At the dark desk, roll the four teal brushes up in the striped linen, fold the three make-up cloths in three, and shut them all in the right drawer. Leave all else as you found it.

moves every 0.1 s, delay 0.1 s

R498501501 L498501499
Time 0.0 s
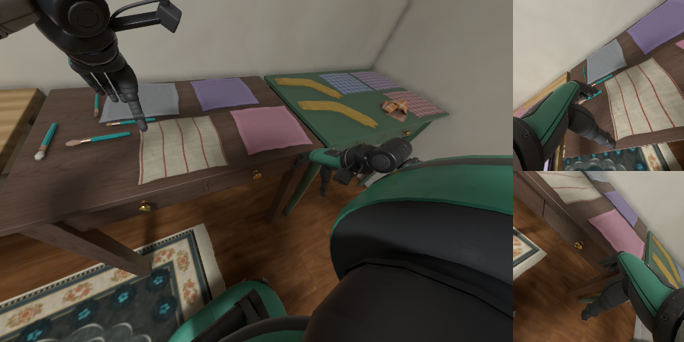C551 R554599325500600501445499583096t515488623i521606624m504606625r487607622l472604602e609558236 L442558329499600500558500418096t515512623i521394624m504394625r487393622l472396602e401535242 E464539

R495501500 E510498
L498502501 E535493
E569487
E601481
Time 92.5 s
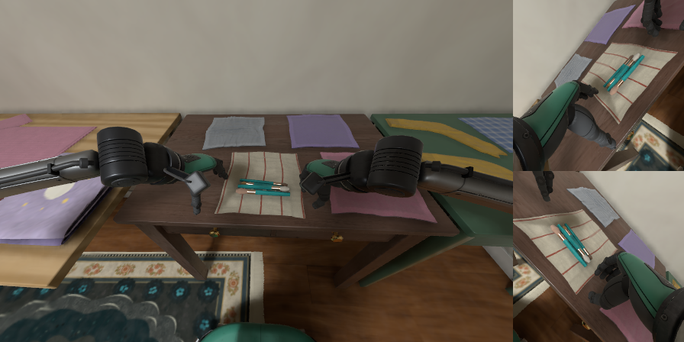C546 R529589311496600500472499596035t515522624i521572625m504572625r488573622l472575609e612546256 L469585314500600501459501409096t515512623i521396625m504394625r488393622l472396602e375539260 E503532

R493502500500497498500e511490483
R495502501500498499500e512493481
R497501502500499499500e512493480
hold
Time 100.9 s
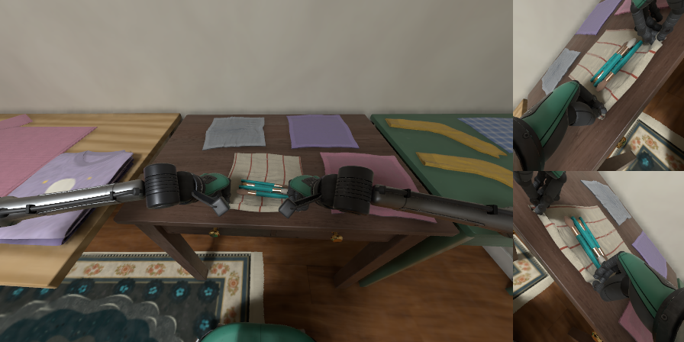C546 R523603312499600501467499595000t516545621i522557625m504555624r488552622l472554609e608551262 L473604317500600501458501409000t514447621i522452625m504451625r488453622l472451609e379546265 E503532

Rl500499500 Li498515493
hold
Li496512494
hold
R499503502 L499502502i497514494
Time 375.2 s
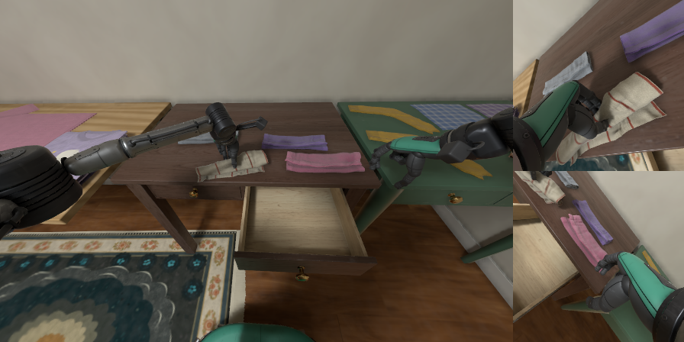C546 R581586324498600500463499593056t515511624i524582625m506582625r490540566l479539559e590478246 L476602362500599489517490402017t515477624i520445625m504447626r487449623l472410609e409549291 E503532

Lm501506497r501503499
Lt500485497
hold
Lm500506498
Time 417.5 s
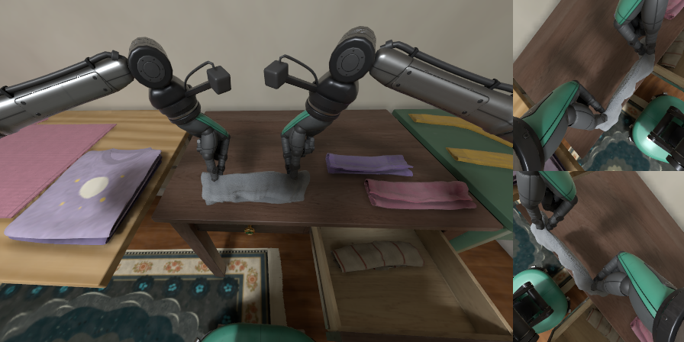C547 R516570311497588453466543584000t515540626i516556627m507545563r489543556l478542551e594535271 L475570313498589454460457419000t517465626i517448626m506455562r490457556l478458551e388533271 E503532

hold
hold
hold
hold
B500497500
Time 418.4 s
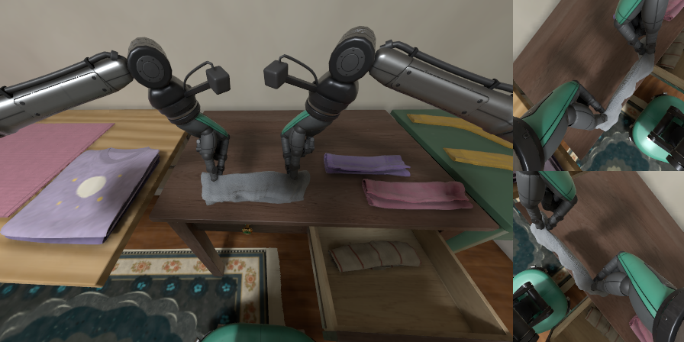C547 R516570311498588453466544583000t515540626i516556627m507545563r489543556l478542551e595535271 L476571313498588453460457419000t517465626i517448626m506455562r490457556l478458551e389533271 E503532

B494457501
R499501499 B493451501
B492446501
B491441500
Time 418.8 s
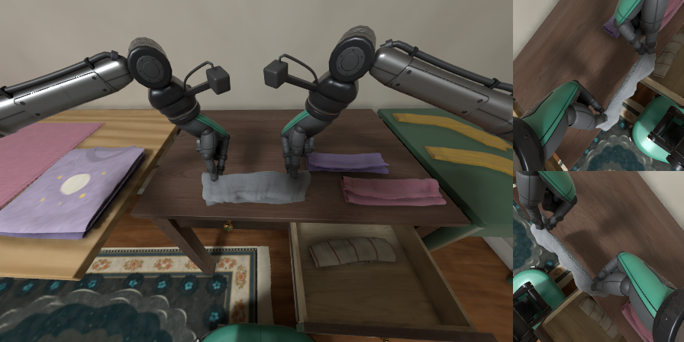C547 R516570311498588453466543584000t515540626i516556627m507545563r489543556l478542551e595535271 L475570313498589454460457419000t517465626i517448626m506455562r490457556l478458551e388533271 E503532

B490439499
B490437500
L499512518497500500500 B492437501
B493438501
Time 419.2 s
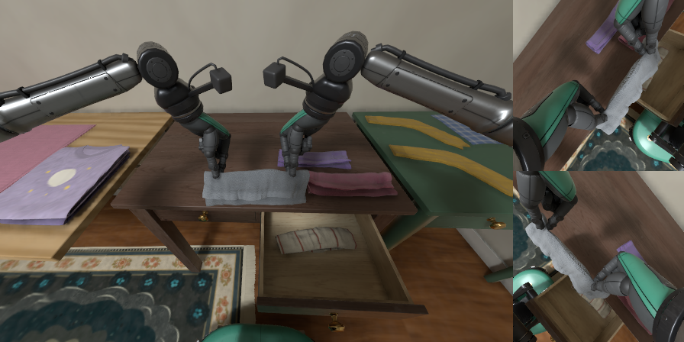C545 R516570317498589454466542584000t515540626i516556627m507545563r489543556l478542551e593537282 L475570319498589455460458419000t517465626i517448626m506455562r490457556l478458551e390534282 E503532

B492441500
B491445500
B492450501
B494458502
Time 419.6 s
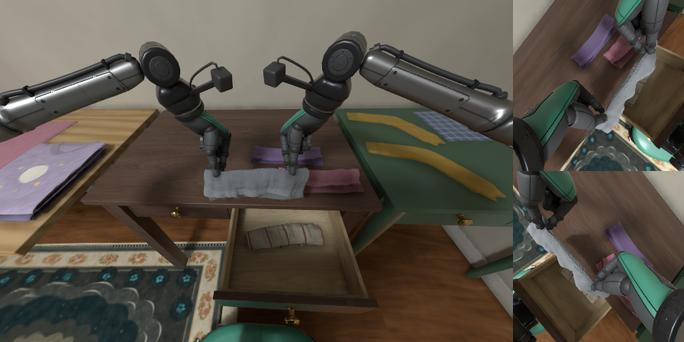C546 R517570317498588453467543584000t515540626i516556627m507545563r489543556l478542551e594536279 L476571319498588453459457420000t517465626i517448626m506455562r490457556l478458551e392534280 E503532

B495465501
B495470499
B496477499
L495502502 B498487500
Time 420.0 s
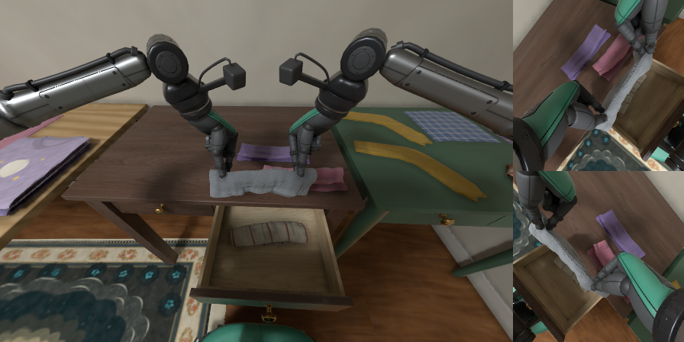C547 R522569314497588453466543584000t515540626i516556627m507545563r489543556l478542551e602536273 L481570316497588454459457420000t517465626i517448626m506455562r490457556l478458551e397532279 E503532

hold
hold
hold
hold
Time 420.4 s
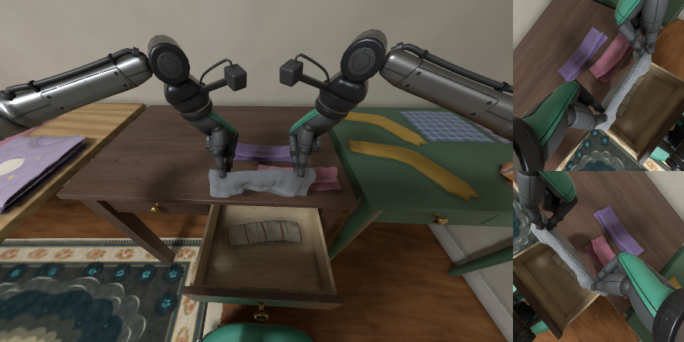C547 R522569314498588453466544583000t515540626i516556627m507545563r489543556l478542551e603536272 L481570316498588453459456420000t517465626i517448626m506455562r490457556l478458551e399532278 E503532

hold
hold
hold
hold
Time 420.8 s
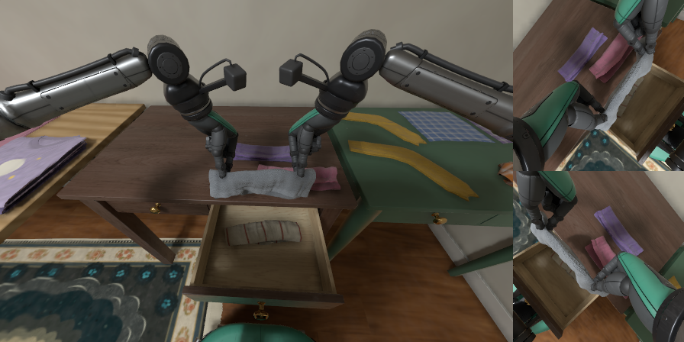C547 R522569314497588453466543584000t515540626i516556627m507545563r489543556l478542551e603536273 L481570316498588453459456420000t517465626i517448626m506455562r490457556l478458551e398532278 E503532

hold
hold
hold
hold
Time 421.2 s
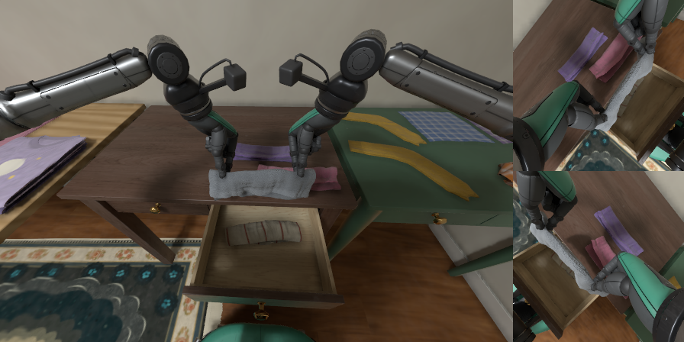C547 R522569314498588453466544584000t515540626i516556627m507545563r489543556l478542551e603536273 L481570316498588453459456420000t517465626i517448626m506455562r490457556l478458551e398532278 E503532

hold
hold
hold
hold
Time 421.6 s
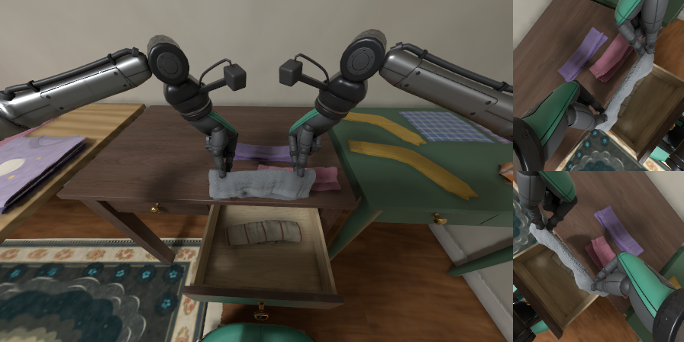C547 R522569314498588453466544584000t515540626i516556627m507545563r489543556l478542551e603536273 L481570316498588453459456420000t517465626i517448626m506455562r490457556l478458551e398532278 E503532

hold
hold
hold
hold
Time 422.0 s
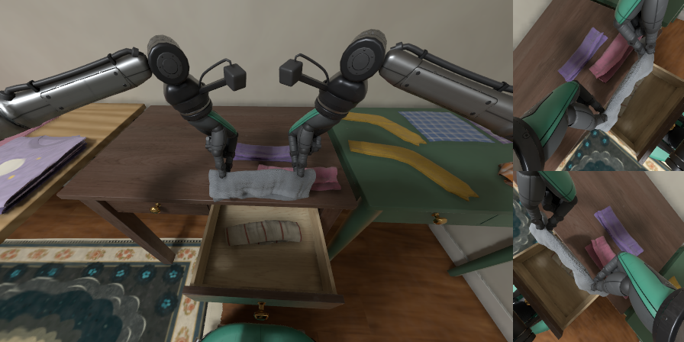C547 R522569314498588453466544584000t515540626i516556627m507545563r489543556l478542551e603536273 L481570316498588453459456420000t517465626i517448626m506455562r490457556l478458551e398532278 E503532

hold
hold
hold
hold
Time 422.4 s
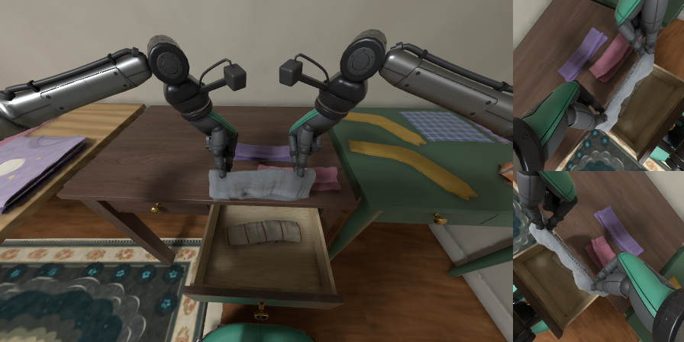C547 R522569314498588453466544584000t515540626i516556627m507545563r489543556l478542551e603536273 L481570316498588453459456420000t517465626i517448626m506455562r490457556l478458551e398532278 E503532

hold
hold
hold
hold
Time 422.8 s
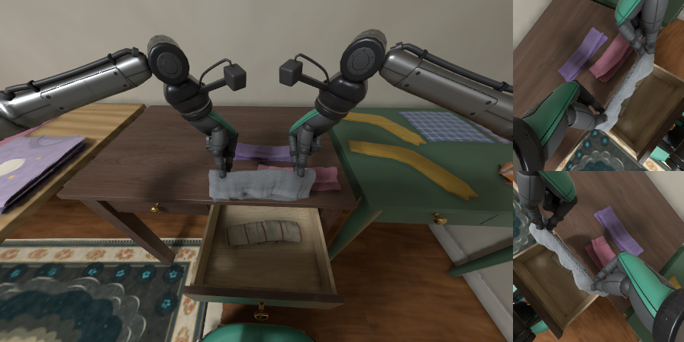C547 R522569314498588453466544584000t515540626i516556627m507545563r489543556l478542551e603536273 L481570316498588453459456420000t517465626i517448626m506455562r490457556l478458551e398532278 E503532

R500500499 L500500499
R500501496 L500501496
R500502492 L500502492
R499504487 L499503487
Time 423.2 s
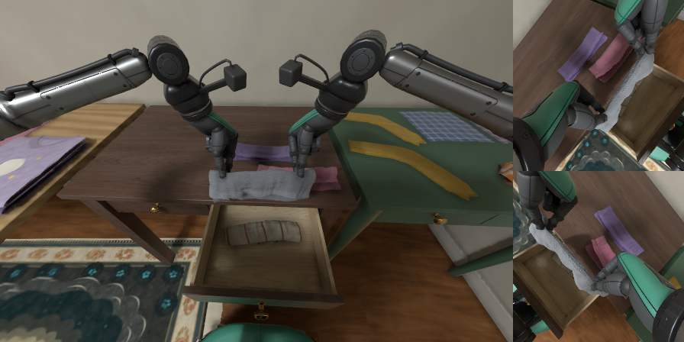C547 R522570314498588453466544584000t515540626i516556627m507545563r489543556l478542551e603536272 L481570316498588453459456420000t517465626i517448626m506455562r490457556l478458551e398532278 E503532

R499505483 L499504483
R500507481 L499506481
R500507480 L499507480
R499509480 L500508480
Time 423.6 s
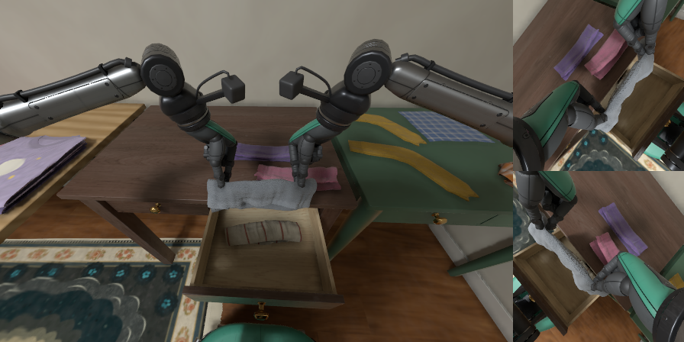C547 R522572308497588453466543584000t515540626i516556627m507545563r489543556l478542551e605537270 L481572310498588453459457420000t517465626i517448626m506455562r490457556l478458551e396533276 E503532

R499509481 L500508480
R499510481 L500509481500501500500
R500510481 L499510481
R500511482 L499510482
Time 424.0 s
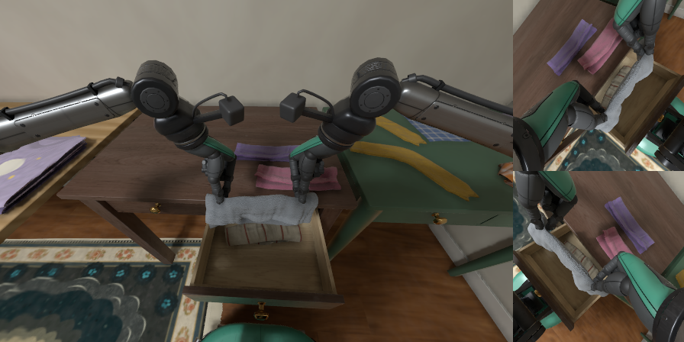C547 R521575300497588453466543584000t515540626i516556627m507545563r489543556l478542551e608539267 L481576302498588453459457420000t517465626i517448626m506455562r490457556l478458551e393534273 E503532

R500511483 L500510482
R500512483 L500511483
R500513483 L500512483499500500500
R500513483499500499500 L500513483e496501495
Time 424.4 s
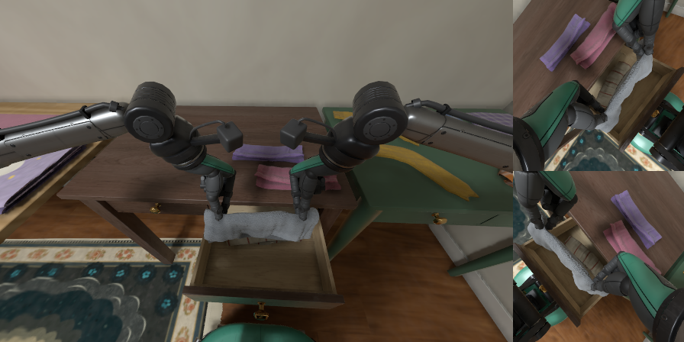C547 R521580293497588453466543584000t515540626i516556627m507545563r489543556l478542551e611541264 L481580295498589454459457420000t517465626i517448626m506455562r490457556l478458551e391536271 E503532

R500514483 L500514483
R500515483 L500514483
R500515484 L500515483499501500500
R500516484e505502493 L500516485
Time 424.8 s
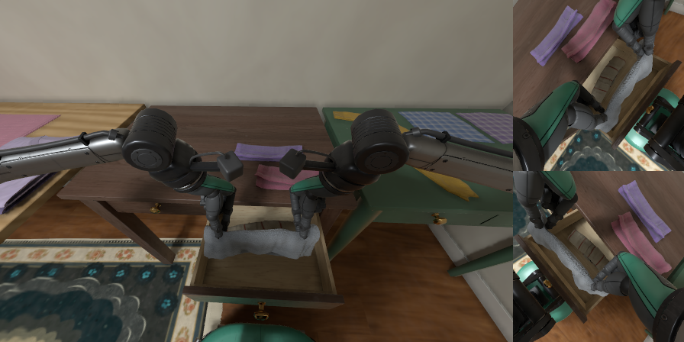C547 R521586286498588453467544583000t515540626i516556627m507545563r489543556l478542551e613543262 L481586288498588453459456420000t517465626i517448626m506455562r490457556l478458551e389537269 E503532

R501517486499500500500 L500517486499500500500
R501517487 L500517487
R500518489 L500517489
R500518491 L500518491
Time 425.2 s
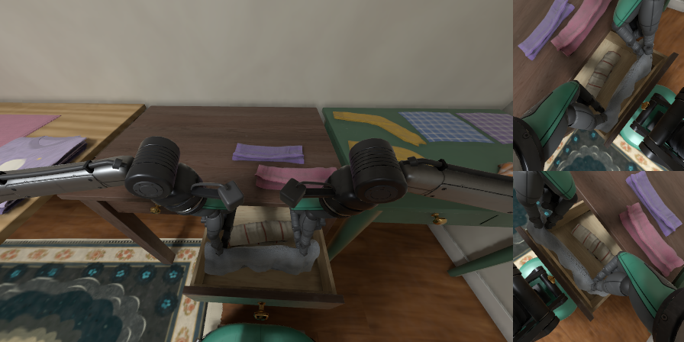C547 R522593280498588452466545583000t515540626i516556627m507545563r489543556l478542551e614544259 L481593282497588452459455421000t517465626i517448626m506455562r490457556l478458551e388540267 E503532

R500519492 L500518492
R501519493 L500519493
R500520494 L500520494
R500519496 L500519495
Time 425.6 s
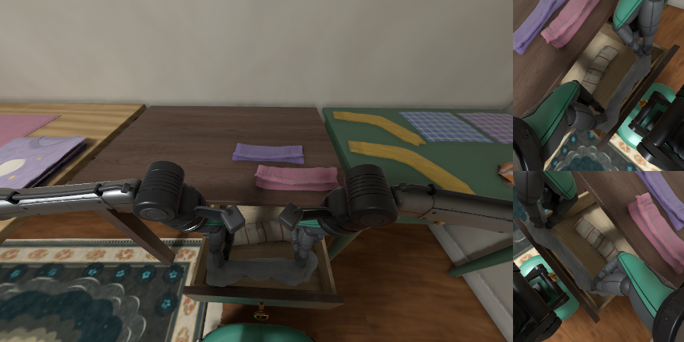C547 R522600277498587452466545583000t515540626i516556627m507545563r489543556l478542551e615548257 L481600278497588452458455421000t517465626i517448626m506455562r490457556l478458551e387543266 E503532

R500517497 L500517497
R500513498 L500513498
R501509498 L499509499
R500505499
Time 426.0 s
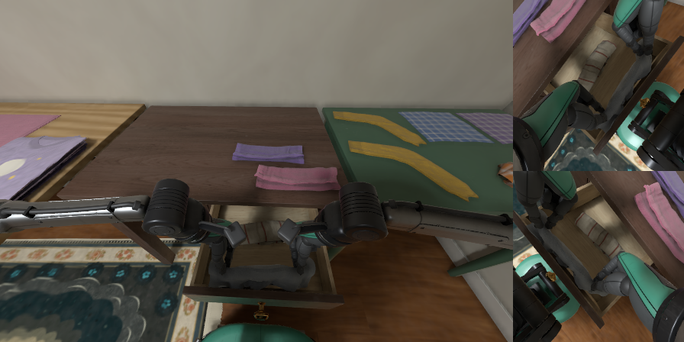C547 R521607275498587452466545583000t515540626i516556627m507545563r489543556l478542551e615550256 L481607277497588452458455421000t517465626i517448626m506455562r490457556l478458551e388546265 E503532

L500501500
hold
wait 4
R502499500 L501498500
R502498500
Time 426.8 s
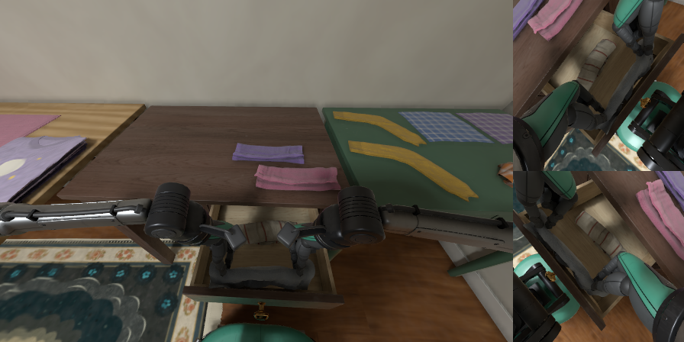C547 R521608275497587452466545583000t515540626i516556627m507545563r489543556l478542551e615551256 L481609277497588452459455421000t517465626i517448626m506455562r490457556l478458551e388547265 E503532

hold
hold
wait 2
R500502501 L500502501
R500503502 L500504503
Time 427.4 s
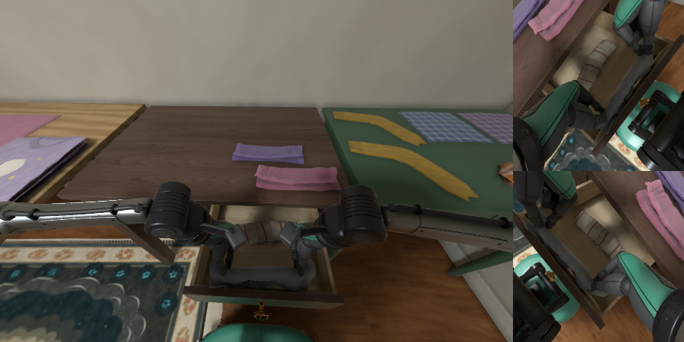C547 R522608275497588452466545583000t515540626i516556627m507545563r489543556l478542551e615551255 L481608277497588452459455421000t517465626i517448626m506455562r490457556l478458551e388546265 E503532

R500505503501500500500 L500506504501500500500
R501506505 L500508505
R501508506502500499500 L500509506501500500500
R501509507 L500509507501500500500e501500502
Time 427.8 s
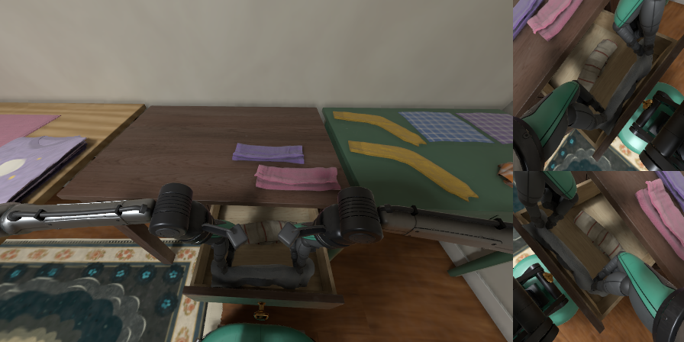C547 R522610277497588452466544583000t515540626i516556627m507545563r489543556l478542551e615551256 L481610279497588453459456420000t517465626i517448626m506455562r490457556l478458551e388547266 E503532

R500509508 L500509508502500500500
R501509509501500500500 L500508509
R501508509502500500500 L500508509502500500500
R501507509503500500500 L500508510
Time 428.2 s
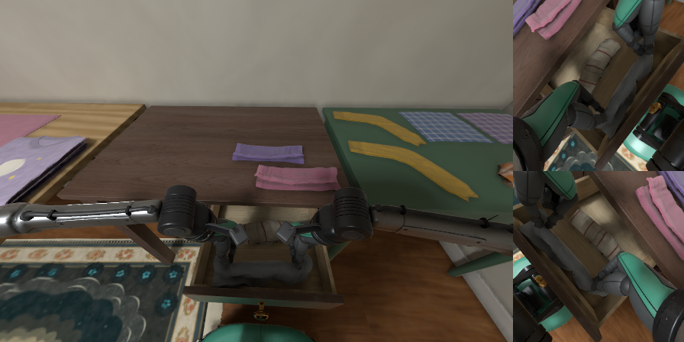C547 R522614280498589454467543584000t515540626i516556627m507545563r489543556l478542551e614553256 L481614282497589454458457420000t517465626i517448626m506455562r490457556l478458551e389548267 E503532

R501507510 L501508509502500499500
R501507510502500500500e499499503 L501507510502500499500
R501508510502500500500 L500507509503500500500
R501508509503500500500 L500507510503500500500
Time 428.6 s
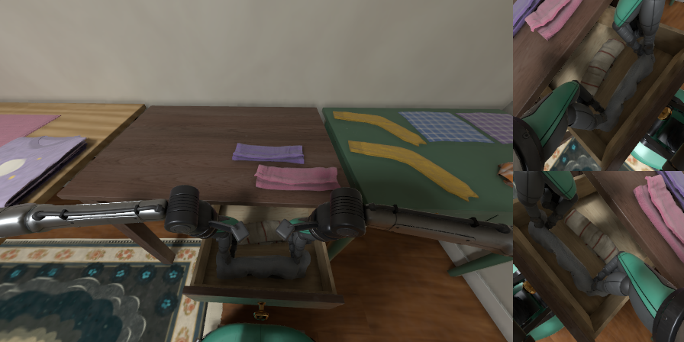C547 R522617284498590456466541585000t515540626i516556627m507545563r489543556l478542551e613553257 L481618286498590456458460419000t517465626i517448626m506455562r490457556l478458551e390549267 E503532

R501508509503500500500 L500507509503500500500
R501508509504500500500 L500507509503500500500
R501508509504500500500 L500508509503500500500
R501508508504500499500 L501509508503500500500
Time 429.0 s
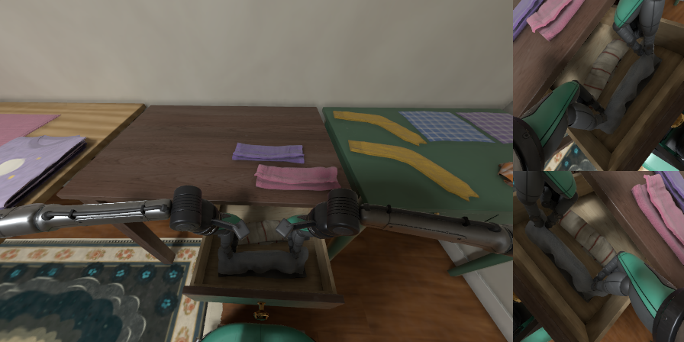C547 R522620288498592460466537587000t515540626i516556627m507545563r489543556l478542551e613554257 L481620290498592460458463417000t517465626i517448626m506455562r490457556l478458551e391550268 E503532

R501509507503500499500 L501509507504500499500
R501509506503500500500 L500509507504500499500
R501509506503500500500 L499509506503500500500
R501508505503500500500 L500508505503500500500
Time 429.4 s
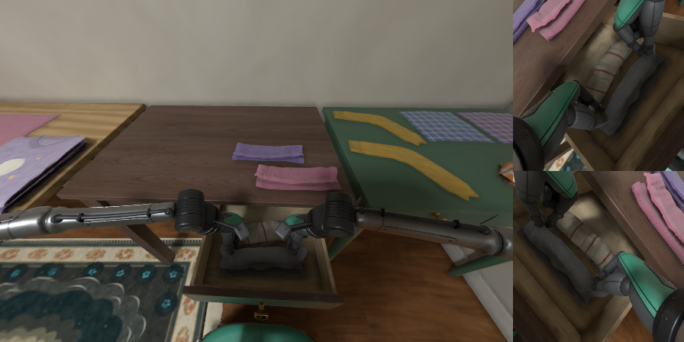C547 R522624291498593464467533588000t515540626i516556627m507545563r489543556l478542551e612556258 L482624293498593464458467415000t517465626i517448626m506455562r490457556l478458551e391552268 E503532

R501507504 L500506504
R501504502502500500500 L500504503502500500500
R501502501
hold
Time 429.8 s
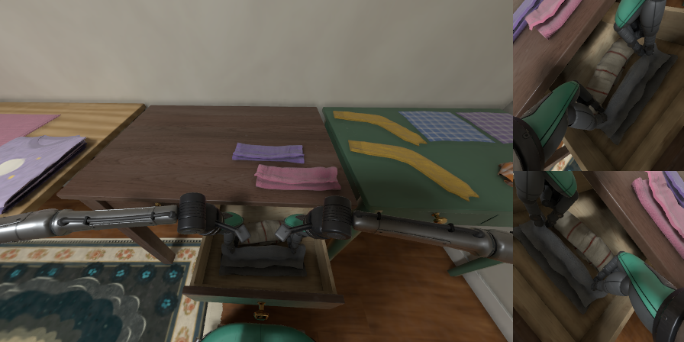C547 R523627293498594467467531589000t515540626i516556627m507545563r489543556l478542551e612557257 L482627295498594467458469415000t517465626i517448626m506455562r490457556l478458551e392553268 E503532

R500500500
hold
hold
R500501500501500500500 L500502500501500500500
R500502500502500500500 L500503500502500500500
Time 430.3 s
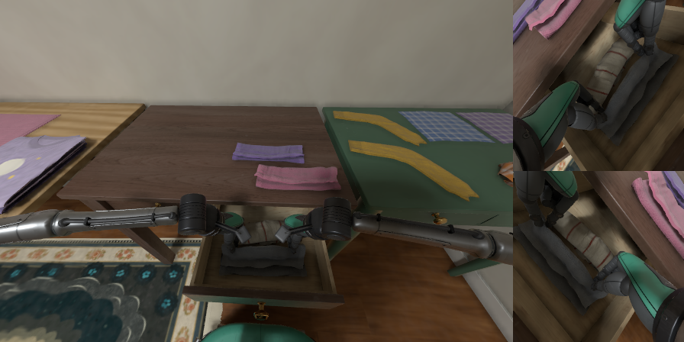C547 R523627293498595468467530589000t515540626i516556627m507545563r489543556l478542551e612557257 L482627295498595468458470414000t517465626i517448626m506455562r490457556l478458551e392553268 E503532

R500503500502500500500 L499504500502500500500
R500503500502500500500 L499504500502500500500
Le500498500
L500501500501500500500
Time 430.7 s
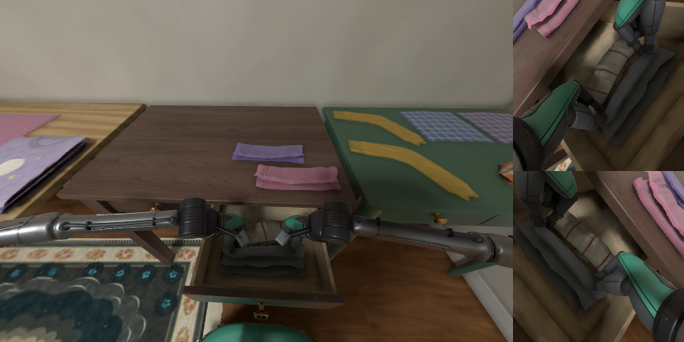C547 R522628293498595470467527590000t515540626i516556627m507545563r489543556l478542551e612558257 L482629295498595470458472414000t517465626i517448626m506455562r490457556l478458551e392554267 E503532

hold
hold
hold
Rt501516495i503484495r500499501 Lt499485495i501512495m500500501r500500501
Rt500504498i501494498m500501503r501498503l501498503 L500499499t499495497i500501498m500501505r500501502l500501501
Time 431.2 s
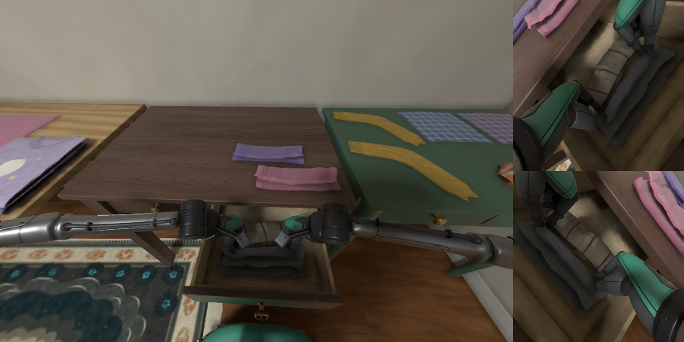C547 R522629293498595470467527590000t515540626i516556627m507545563r489543556l478542551e612558257 L482630295498596471458473413000t517465626i517448626m506455562r490457556l478458551e392554268 E503532

Rt499489499i499506499m500498508r500499505l501498506 Lt499505499i498486501m500502508r500501505l500501505
Rt499487498i497515500m500499508r500499506l501498507 Lt499509499i498483500m500500506r500502506l501502505
Rt500487497i498517499m499500506r500499504 Lt499511500i498486499m500500504r500501504
Rt500493499i499508499m500500502r500500502l500499503 Lt499506500i499494499m500500502l500500502
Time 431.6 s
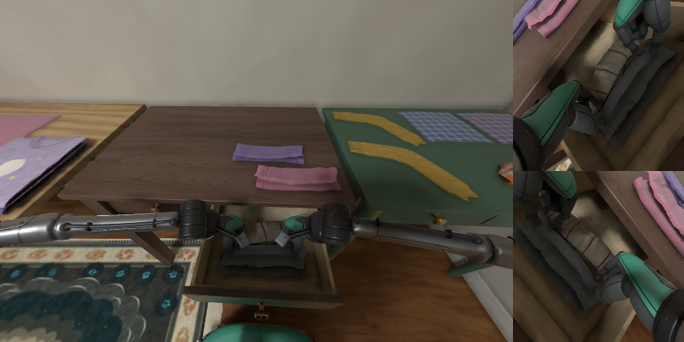C547 R522629293498596470467527590008t515530625i515564627m507543571r490541562l479540557e612558257 L482630295498596471458473413010t515470624i515435626m506456570r490459561l478460556e392554268 E503532

R500499499i500500499m500500502r500500502 Lt500502500i500499500m500500502r500500502l500500502
Rm500500502r500500502l500500501 Li500501500m500500502
Rr500500502 Lm500500502r500500502l500500502
Rr500500502 Lm500500502r500500502
Ri500499500m500500501r500499501 L500499499m500500502l500500501
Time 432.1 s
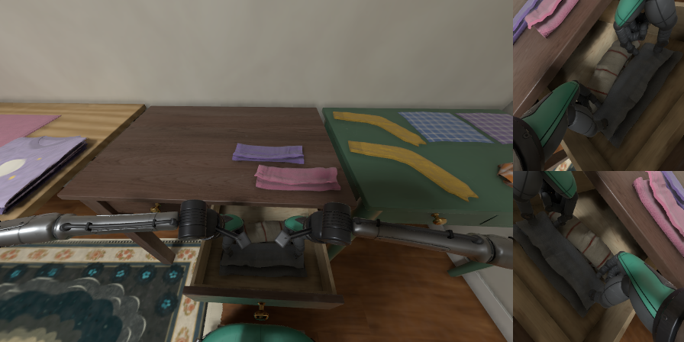C547 R523629293498596470467527590015t515526624i515568626m506544574r490541565l478539559e612558257 L482630295498596471458473413015t515474624i515432625m506457573r490459564l478460558e392554268 E503532

Rr500499501 Lr500501501
Lr500501501l501501501
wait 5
R500495499 L500495499
R500490498 L499490499
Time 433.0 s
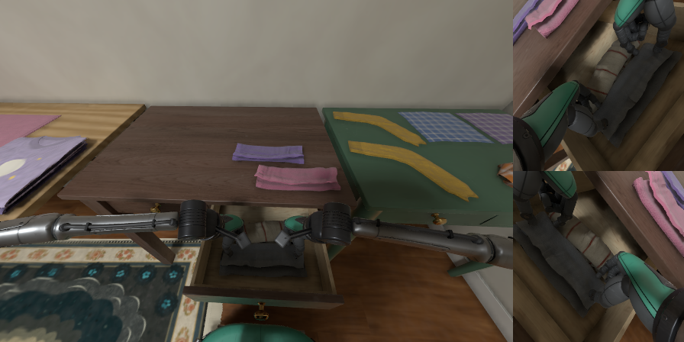C547 R522629293498595470467527590015t515526624i515567626m506544574r490540566l478539559e612558257 L482629295498596471458473413015t515474624i515432625m506457574r490460566l479461560e392554268 E503532

R500483498 L499484498
R499479498 L500480497
R499476498 L500476498
R499475498 L500474498499500500500
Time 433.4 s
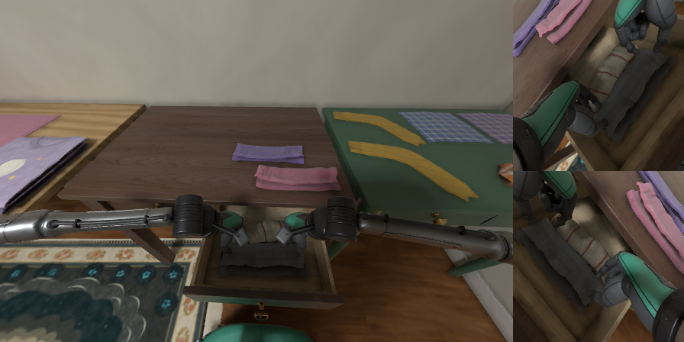C547 R522622292498596471467527590015t515526624i515567626m506544574r490540566l478539559e613556257 L482623294498596471458473413015t515474624i515432625m506457574r490460566l479461560e391552267 E503532

R500474499499500500500 L500474499
R500473499e502488504 L500474499499500500500
R500474500e502487504 L500475500e498488502
R499474502 L500474502e498487502
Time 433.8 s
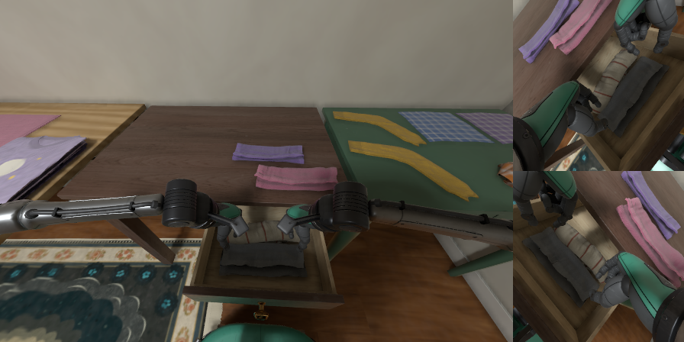C547 R523611292498595470467528590015t515526624i515567626m506544574r490540566l478539559e614552257 L482612294499595470458472414015t515474624i515432625m506457574r490460566l479461560e389548267 E503532

R499474504 L500474504501500500500e499487502
R500475506501500500500 L500475505
R500475508 L500476508501500500500
R500475510501500500500 L501476511501500500500
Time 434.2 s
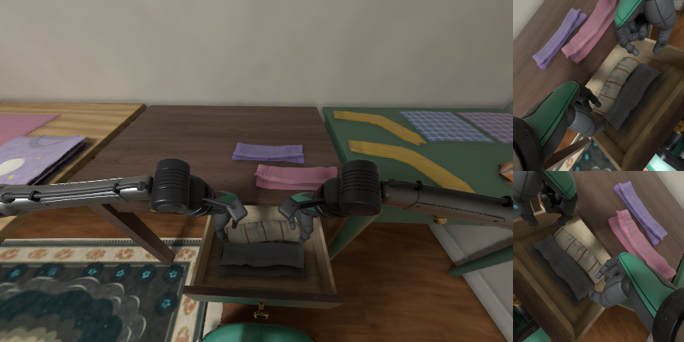C547 R523601294499596471467527590015t515526624i515567626m506544574r490540566l478539559e614547258 L482602295499596471458473413015t515474624i515432625m506457574r490460566l479461560e389543268 E503532

R500478511501500500500 L501478511
R501481511 L501481510501500500500
R501485508501500500500 L501485508
R500489506 L500490506
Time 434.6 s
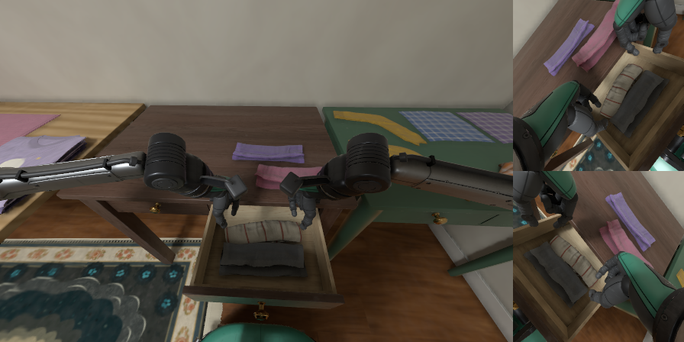C547 R523592298499596472467526591015t515526624i515567626m506544574r490540566l478539559e613544260 L482593300499596472458474413015t515474624i515432625m506457574r490460566l479461560e389540269 E503532

L500494503
hold
hold
hold
R502496506t500497500i500504500 L501496506t500504500i500497500
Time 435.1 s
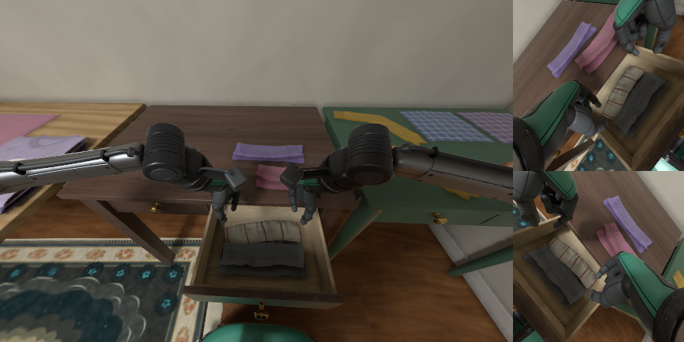C547 R523591299499596472467526591015t515526624i515567626m506544574r490540566l478539559e613544261 L482591301499596472458474413015t515474624i515432625m506457574r490460566l479461560e390539269 E503532

R503491514 L503492514501500500500
R505486524501500500500t500497500 L504487524t500503500i500497500
R506485530502500500500 L505484529501500500500
R506484535e494492508 L506483535502500500500e513492514
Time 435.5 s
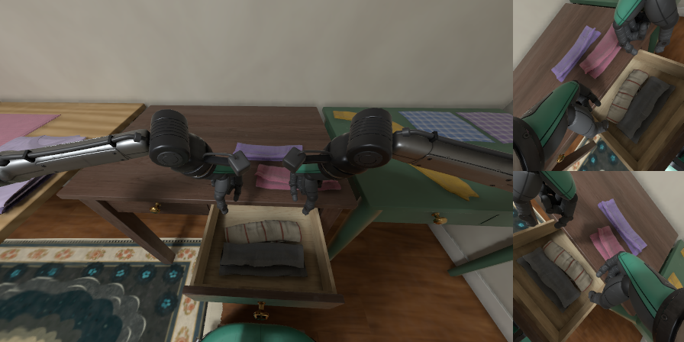C547 R524587306499596473467525591020t515523624i515571626m506544574r490540566l478539559e612543262 L483588308499596473458475413020t515478625i515429625m506457574r490460566l479461560e392538271 E503532

R506485537502500500500e492492510 L506485537
R506489538e491494511 L506489539502500500500
R506493539502500500500 L505493539
R505497540502500500500 L505497540502500500500
